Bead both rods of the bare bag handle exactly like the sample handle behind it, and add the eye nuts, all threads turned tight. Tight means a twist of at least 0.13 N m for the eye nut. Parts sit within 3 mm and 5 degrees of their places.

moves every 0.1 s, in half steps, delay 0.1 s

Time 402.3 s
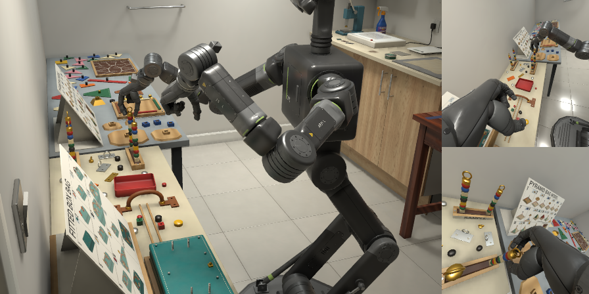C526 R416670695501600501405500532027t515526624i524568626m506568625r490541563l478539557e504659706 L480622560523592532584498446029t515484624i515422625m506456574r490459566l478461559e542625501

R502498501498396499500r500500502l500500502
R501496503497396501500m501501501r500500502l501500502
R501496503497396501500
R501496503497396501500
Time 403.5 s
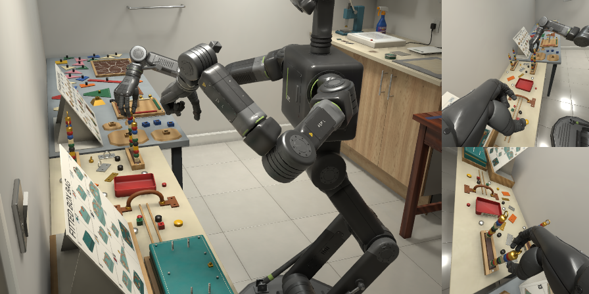C526 R416670695500600499460499409027t515526624i523568626m507569626r490541566l479539560e496640712 L480622560523592532584498446029t515484624i515422625m506456574r490459566l478461559e542625501

hold
hold
R501498498
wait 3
Rt500504501i500494500m500494500
hold
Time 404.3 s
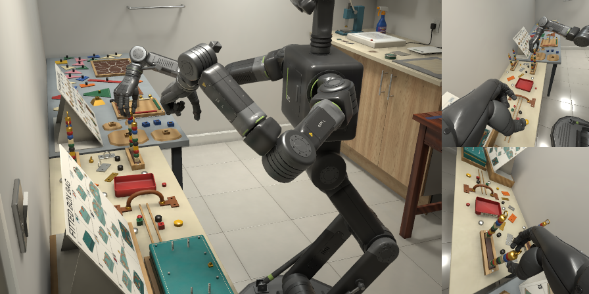C526 R416670695500600500459500409027t515526624i523568626m507568626r490541566l479539560e496640712 L480622560523592532584498446029t515484624i515422625m506456574r490459566l478461559e542625501

Rt500505500i500494499m500494499
R501496498500502500500t500506500i500494500m500494500
Rt500506500i500495500m500497500
R502496501500502500500t500501500i500497500m499500500
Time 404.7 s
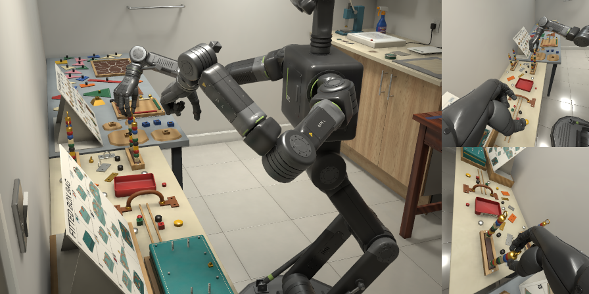C526 R415670695500600500459500409015t515530625i524560626m507562626r490541566l479539560e496640712 L480622560523592532584498446029t515484624i515422625m506456574r490459566l478461559e542625501

R503498502500502500500t501506498i500499499m499497498l500500499
R503498502500506500500t501510496i499497498m499494497r500500497l500500498
R503498499500522500500t501510497l500500497
R503498499500542500500i499496499r500500497
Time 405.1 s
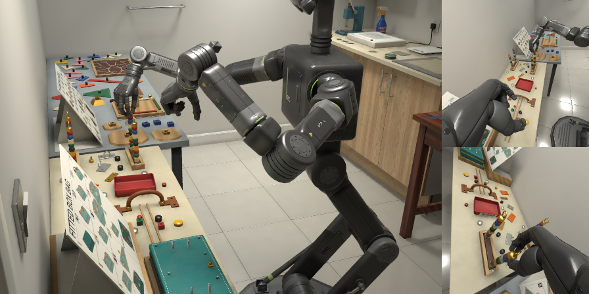C526 R415670695500600500453500412014t515532624i524560625m506562625r490541564l479539558e497642712 L480622560523592532584498446029t515484624i515422625m506456574r490459566l478461559e542625501

R502498501502570501500r500500497l501500497
R504498500500592500500r500500497
R503498499500604500500i499495498r500500497l501501498
R503498499500604500500t501510497m500494498r500500497l500500498
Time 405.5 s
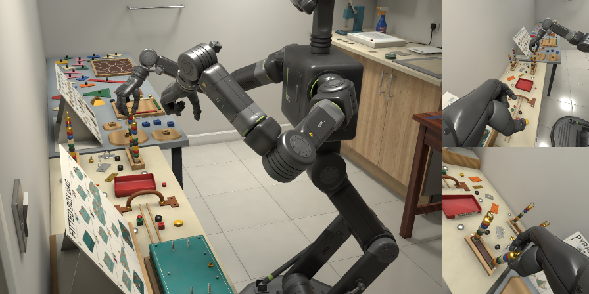C526 R416670695500600500418500442014t514532624i524560625m506562625r490540561l479539555e503650716 L480622560523592532584498446029t515484624i515422625m506456574r490459566l478461559e542625501

R501498498500604500500t502512497i499494498l500500498
R501498498500604500500m500494498r500501497l500500498
R501498498500604500500l500501498
R501498498500606500500
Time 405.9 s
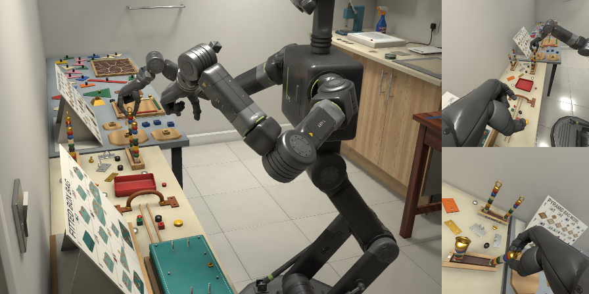C526 R416670695500600500400500509013t514533624i524560625m506561625r490541558l479540553e507658714 L480622560523592532584498446029t515484624i515422625m506456574r490459566l478461559e542625501

R503498499500606500500
R503498499500606500500r499501499l500501499
R502498501501606498500
R500498500501606498500
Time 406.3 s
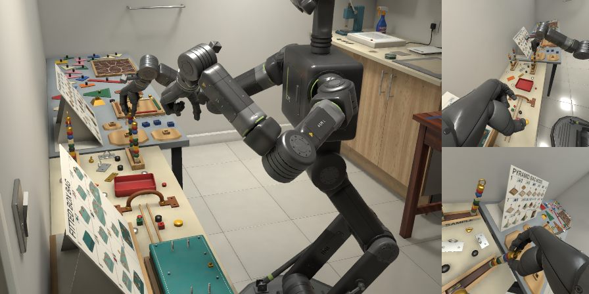C526 R415670695499600500438500579013t514533624i524560625m506561625r490542556l478541551e499656698 L480622560523592532584498446029t515484624i515422625m506456574r490459566l478461559e542625501

R500498500501604498500
R502496501500604500500
R503496499500590500500
R503496499500570500500
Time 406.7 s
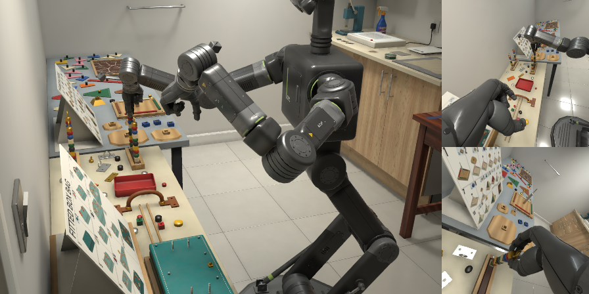C526 R415670695500600500495500600013t514532624i524560625m506561625r490542556l478541551e493646686 L480622560523592532584498446029t515484624i515422625m506456574r490459566l478461559e542625501

R504498500500540500500
R503498502
R502498504500502500500
hold
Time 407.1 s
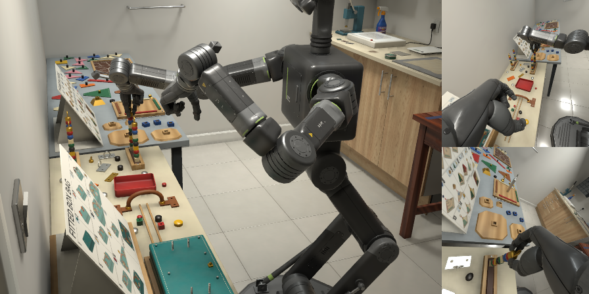C526 R415670694500600500519500598013t514532624i524560625m506561626r490542556l478541551e488635679 L480622560523592532584498446029t515484624i515422625m506456574r490459566l478461559e542625501

hold
hold
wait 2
R505496503
hold
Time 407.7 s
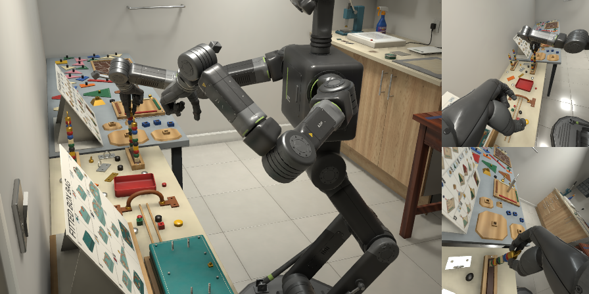C526 R415670694500600500519500598013t514532624i524560625m506561626r490542556l478541551e488634679 L480622560523592532584498446029t515484624i515422625m506456574r490459566l478461559e542625501

R504496505
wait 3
Rt501506499i499497499m500497499
R503496502500498500500t500501500i500499500m500499500
Rt500499500i500501500m500501500
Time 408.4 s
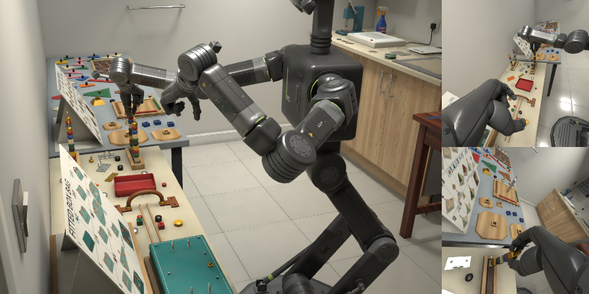C526 R415670695500600500519500598013t514532625i524560625m506561626r490542556l478541551e488635679 L480622560523592532584498446029t515484624i515422625m506456574r490459566l478461559e542625501

R503498502500494500500t500499500i500502500m500502500
R503498502500478500500t500498500i500503500m500503500
R503498502500458500500i500503500m500503500
R503498502500430500500t501495499i500505500m500505499r500500503l500500502
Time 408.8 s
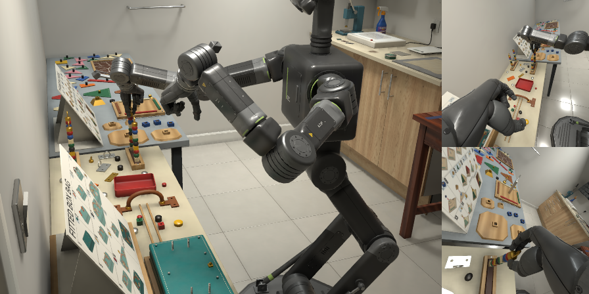C526 R415670695500600500509500600019t514529625i524563625m506564626r490542556l478541551e490641682 L480622560523592532584498446029t515484624i515422625m506456574r490459566l478461559e542625501

R503498502498408499500r500499504l500499503e538578570
R503500502498396499500t501497500i500503500r501497505l501498506
R503498502500394500500r500499506
R502498501499394502500l500500503
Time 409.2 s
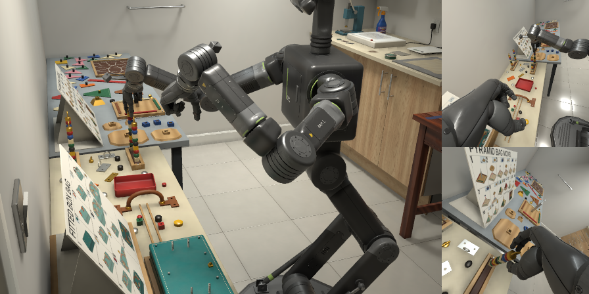C526 R416670695500600500458500591027t515525624i524567625m506568625r490541560l478540554e496652693 L480622560523592532584498446029t515484624i515422625m506456574r490459566l478461559e542625501

R502498501499394502500r500501503l500500502
R502498501498394499500r500500502l500500502
R503498502498394499500e528500567
R502496504498394499500r500500501
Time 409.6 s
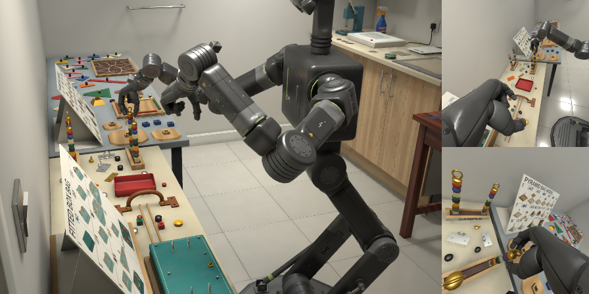C526 R416670695500600501409500541028t515525625i524568625m506569625r490540565l478540558e504659707 L480622560523592532584498446029t515484624i515422625m506456574r490459566l478461559e542625501

R501496503497394501500
R501496503497394501500
R501498503497394501500
R501496503497394501500
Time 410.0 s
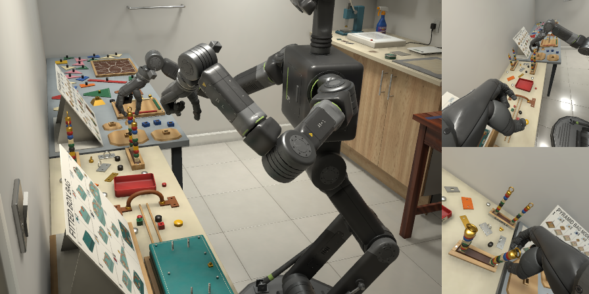C526 R416670695501600501405501470028t515525625i524568625m506569625r490540566l478540559e506655716 L480622560523592532584498446029t515484624i515422625m506456574r490459566l478461559e541625501

R500496500497396501500
R500496500499410502500
R501496498499428502500
R503496499500458500500
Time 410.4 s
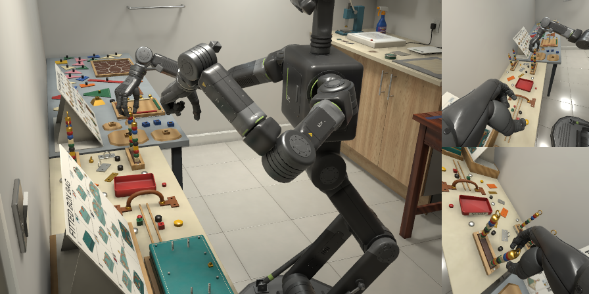C526 R416670695500600500451500413028t515525625i524568625m506569625r490540566l478540559e497641713 L480622560523592532584498446029t515484624i515422625m506456574r490459566l478461559e541625501

R503496499500484500500
hold
R503498502
hold
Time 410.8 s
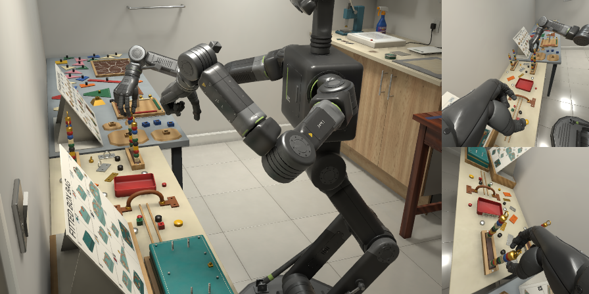C526 R416670695500600500462500408028t515525625i524568625m506569625r490540566l478540559e496638712 L480622560523592532584498446029t515484624i515422625m506456574r490459566l478461559e542625501

hold
Rt500507499i500495500m501496500
hold
R503498502500502500500t500506500i500495500m500496500
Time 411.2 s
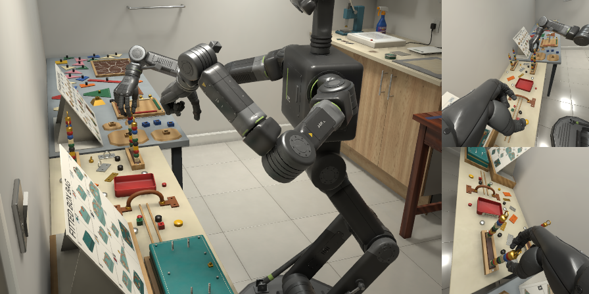C526 R416670695500600500462500408020t515530624i524564625m507566625r490540566l478540559e496638712 L480622560523592532584498446029t515484624i515422625m506456574r490459566l478461559e541625501

Rt500504500i500495500m500496500
Rt500503500i499499500m500496500
R502498501502502501500t500500499i499498500m500500501
Rt501505499i499497499m500499499
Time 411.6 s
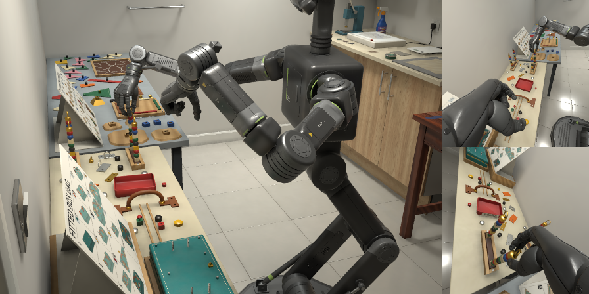C526 R416670695500600500461500408016t515532624i524563626m507564626r490540566l478540559e496639712 L480622560523592532584498446029t515484624i515422625m506456574r490459566l478461559e542625501

R503498502500506500500t501508498i499494498m500497498r500500497l501500498
R503498502500522500500
R503498502500544500500t501508498m500496498r500500497l501500497
R502500501500570500500r500500497
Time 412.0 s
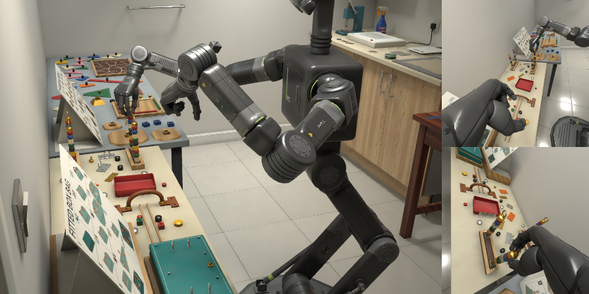C526 R416670695500600500452500412014t515533624i524562626m507563625r490540563l479540557e497641713 L480622560523592532584498446029t515484624i515422625m506456574r490459566l478461559e542625501

R503498499500592500500t501507498m499496499l500500498
R503498499500604500500t501508498r500500497l500500498
R503498499499608502500t501509498i499494499r500500497l500500498
R503500499499608502500t502510497i499494498m500495498l500501498e515538481
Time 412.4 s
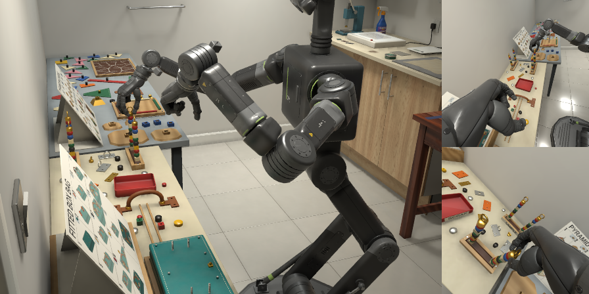C526 R416670696500600500406501465014t515533624i524562626m506563625r490540560l479540554e507654718 L480622560523592532584498446029t515484624i515422625m506456574r490459566l478461559e541625501

R501500498500606500500i499493498r500501497l500501498
R501498498500608500500l500501498
R500498500500608500500t501510497l500501498
R500498500500606500500r499501499
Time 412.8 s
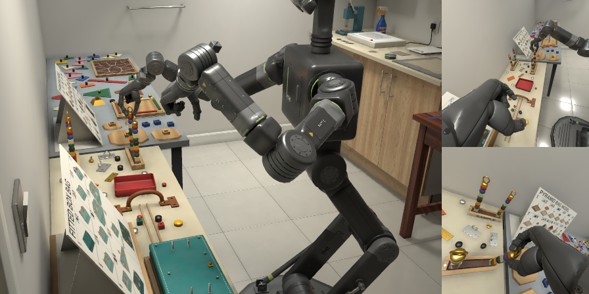C526 R416670695500600500404500527013t515533624i524561625m506563625r490541557l478541552e506658712 L480622560523592532584498446029t515484624i515422625m506456574r490459566l478461559e542625501

R500498500500606500500
R501498503500608500500
R501498503503608499500r500502499
R501498503503606499500t501509498i499495499m500496499
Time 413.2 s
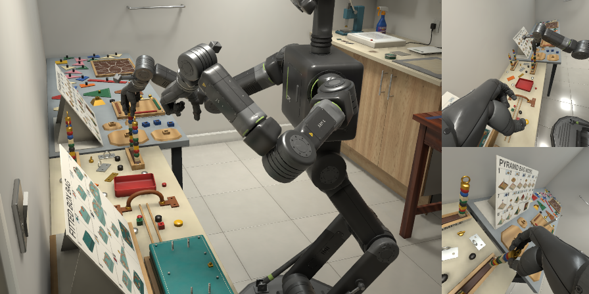C526 R416670695500600499454501589013t514533624i524561625m506563625r490542556l478542551e497653694 L480622560523592532584498446029t515484624i515422625m506456574r490459566l478461559e542625501

R502498501503604499500t501507498i499496499m500497499
R502498504500590500500t502507498
R502498504500570500500
R502498504500542500500
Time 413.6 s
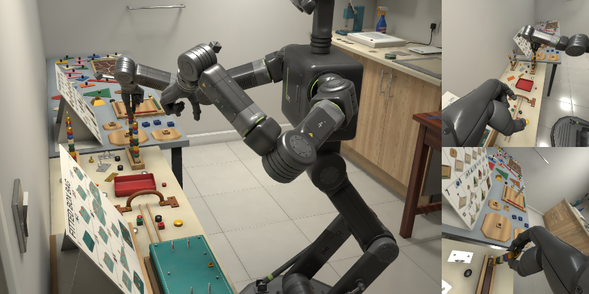C526 R416670695500600500509500600014t514532624i524561626m506563625r490543556l478542551e491641683 L480622560523592532584498446029t515484624i515422625m506456574r490459566l478461559e542625501

hold
hold
hold
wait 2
R502500504
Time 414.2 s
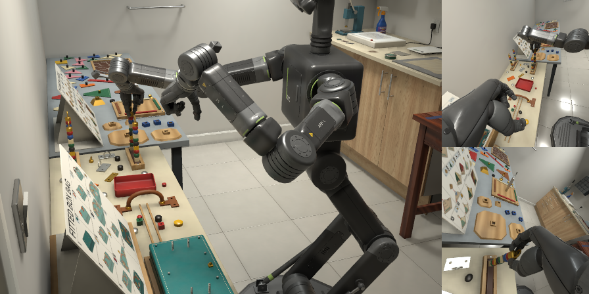C526 R416670695500600500521500598014t514533624i524561626m506563625r490543556l478542551e488633679 L480622560523592532584498446029t515484624i515422625m506456574r490459566l478461559e542625500

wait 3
Rt501504499i499498499m500499499
Rt500501500i500500501m500499500
R503500502500498500500t500499500i500501500m500501500
R503498502500494500500t500499500i500502500m500502500
R502500504500478500500t500498500i500502499m500503500
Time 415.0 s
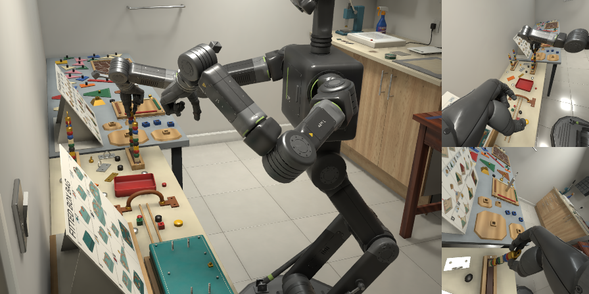C526 R416670695500600500520500598017t514531624i524562626m506564625r490543556l478542551e488634679 L480622560523592532584498446029t515484624i515422625m506456574r490459566l478461559e542625501

R502498504499456502500t500497500i500503500m500503500
R503500502500430500500t501495500i500506500m500504500r500498504l500499503e533584556
R503500502500412500500i500505500m500502500r500499503
R503500502500400500500t501498500r500498507l501498506
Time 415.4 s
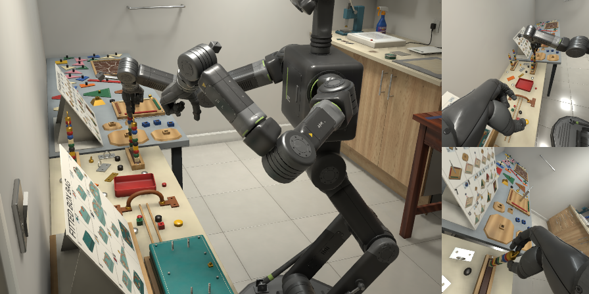C526 R416670695500600500486500599025t514527624i524566626m506567625r490542558l478541552e492645685 L480622560523592532584498446029t515484624i515422625m506456574r490459566l478461559e542625501

R503498502497392501500r500500504
R503498502500388500500r500500504l500500503
R502498501500390500500r500500502l500500502e544526581
R502498501500390500500r500500502
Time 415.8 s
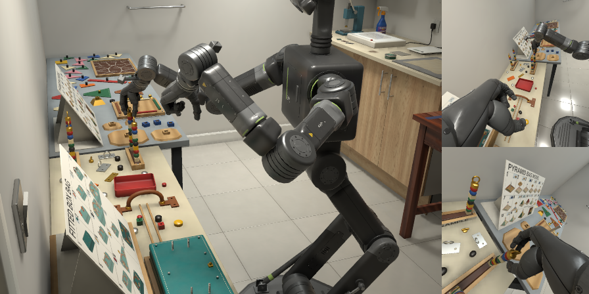C526 R416671695500600501423500564027t515525624i524568625m506568625r490542563l478540557e501657700 L480622560523592532584498446029t515484624i515422625m506456574r490459566l478461559e542625501

R502496501497390501500
R502496501497390501500r500499501l501500501
R501496503497390501500r500499501
R501498503497390501500
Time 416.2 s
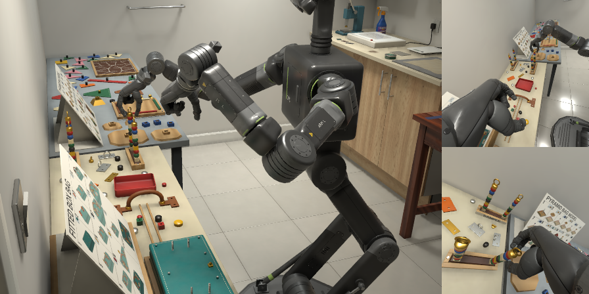C526 R416671695501600501401501484027t515525624i524568625m506568625r490541565l479539559e507657716 L480622560523592532584498446029t515484624i515422625m506456574r490459566l478461559e542625501

R499496502497392501500r500500501
R499494502497402501500r500500501
R500494500497420501500
R503496499500450500500
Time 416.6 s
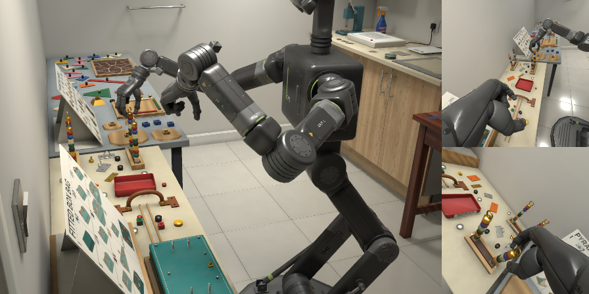C526 R416671696500600500427500432027t515525624i524568625m506568625r490541566l479539559e504650717 L480622560523592532584498446029t515484624i515422625m506456574r490459566l478461559e542625501

R503498499500478500500
hold
hold
hold
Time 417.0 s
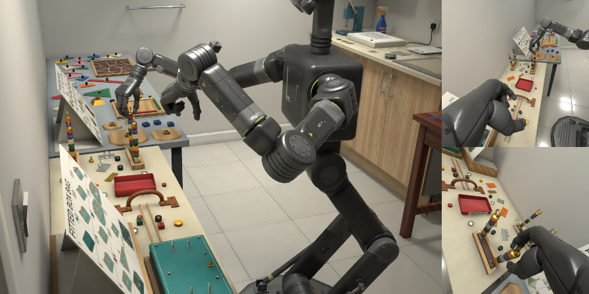C526 R416670696500600500439500421027t515525624i524568625m506568625r490540566l479539559e501646716 L480622560523592532584498446029t515484624i515422625m506456574r490459566l478461559e542625501

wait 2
R501498498
hold
R501496498
hold
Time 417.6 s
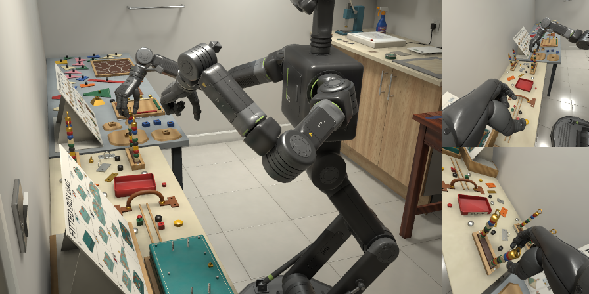C526 R416671695500600500438500421027t515525624i524568625m506568625r490540566l479539559e501646716 L480622560523592532584498446029t515484624i515422625m506456574r490459566l478461559e542625501

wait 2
R503498499t500505500i500495500m500496500
hold
R501498498500502500500t500505500i499495500m500496500
Rt500505500i499495500m500496500
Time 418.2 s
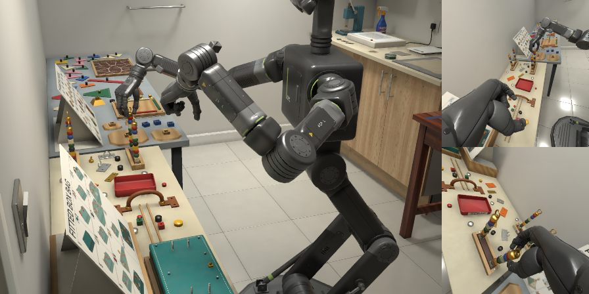C526 R416670695500600500438500421021t515529625i524565625m506565625r490540566l479539559e501646715 L480622560523592532584498446029t515484624i515422625m506456574r490459566l478461559e542625501

R503498499500502500500t500505500i500495500m500496500
Rt501500500i500495500m500501500
R502498501500502500500t501506498i500498499m500498499
R502498501t502516494i499494497m500493497r500500497l500500498
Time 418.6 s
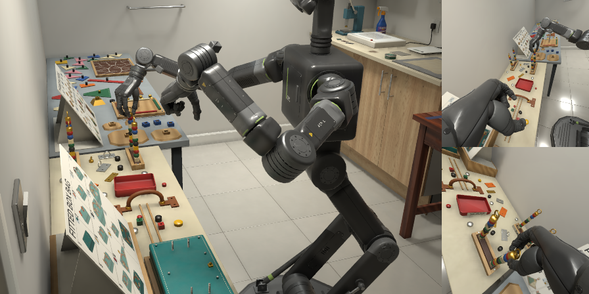C526 R416670695500600500437500422016t515531625i524560626m506563625r490540566l479539559e501646715 L480622560523592532584498446029t515484624i515422625m506456574r490459566l478461559e542625501

R502498501500504500500t502520493i498493497m500491497
R503498499500506500500t502517494i498492497r500500497l501500497
R503498499499524502500i498491497r500500497
R503498499502546501500t502517494r500500497l501501498
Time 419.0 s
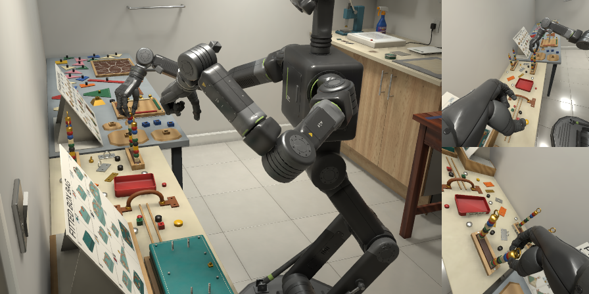C526 R415671695501600500435500424013t515534624i524561625m506562625r490540563l479539557e501647716 L480622560523592532584498446029t515484624i515422625m506456574r490459566l478461559e542625501

R503498499500576500500m499491496r500500497l500500498
R503498499500594500500
R503498499499590502500t503518494i498491497m500490496r500500497l500500498
R503498499500572500500t504520493i498489497m500490496l500501498
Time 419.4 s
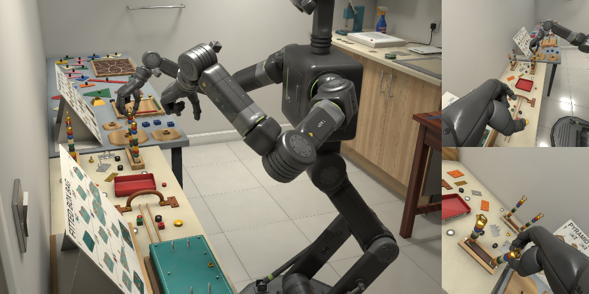C526 R416671695500600500409500459012t514534624i524560625m506562625r490540560l479540555e506654718 L480622560523592532584498446029t515484624i515422625m506456574r490459566l478461559e542625501

R500498500500560500500t504522492i498488496m500489496r500501497l500501498
R500498500500558500500m500489495l500501498
R502498501500558500500t505523491
R502498501500556500500r499501499l500501499
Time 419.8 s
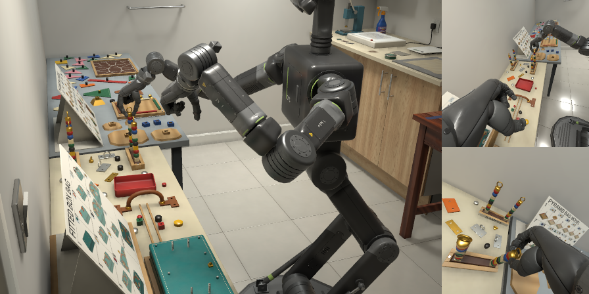C526 R415671695499600500400499508011t513534624i524559625m506562625r490541557l478541552e507658714 L480622560523592532584498446029t515484624i515422625m506456574r490459566l478461559e542625501

R502498501500556500500
R502498501500556500500t506523491m499488495r499502499
R502498501501556498500
R503498499501556498500
